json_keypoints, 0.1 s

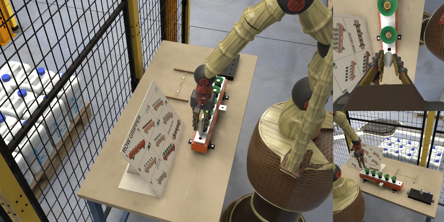R 376 185 999, 1 0 -100, -94 -33 -1, 23. Base. Camera -142 1054 2136, 44 -54 -72, -79 -61 -2
{"arm": {"points": [374.7, 184.8, 1119.5, 396.3, 192.5, 999.7, 355.3, 178.0, 999.3]}, "base": [0.0, 0.0, 0.000]}

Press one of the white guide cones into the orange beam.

{"arm": {"points": [374.0, 184.5, 1115.8, 390.8, 190.2, 995.9, 359.7, 179.3, 995.6]}}
